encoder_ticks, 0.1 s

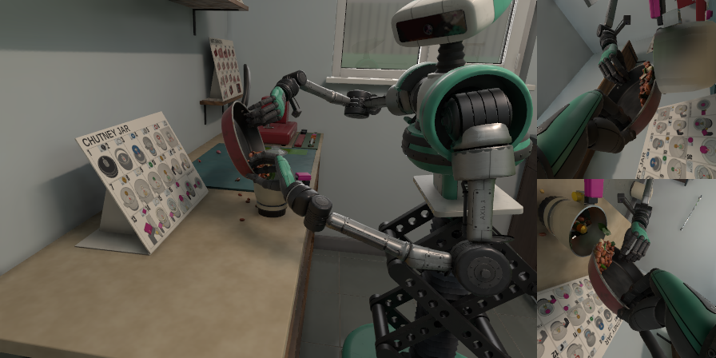R joints 75 53 -57 110 100 -46 -107, 566 -52 1057, 83 40 -39, -51 83 -21, 0, tips 16 40 124, 22 52 126, 5 52 125, -13 55 121, -27 53 108. L joints -3 17 -3 119 118 -29 -148, 524 123 957, 98 -20 -7, 11 77 -63, 0, tips 16 -39 124, 20 -51 126, 4 -51 125, -12 -52 120, -27 -58 109. Torso joints 224. Base. Camera 332 1004 1244, 16 -94 -32, -98 -17 3
2897,2649,1403,3294,3189,1523,834,0,16,40,124,22,52,126,5,52,125,-13,55,121,-27,53,108,2012,2242,2011,3399,3396,1722,363,0,16,-39,124,20,-51,126,4,-51,125,-12,-52,120,-27,-58,109,224,0,0,2048

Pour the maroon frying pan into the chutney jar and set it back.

2894,2648,1401,3296,3190,1526,833,0,20,78,103,19,31,115,5,43,120,-12,51,119,-27,53,108,2014,2245,2008,3402,3394,1724,367,0,21,-77,103,19,-31,116,5,-45,122,-11,-48,118,-27,-58,109,225,0,0,2048
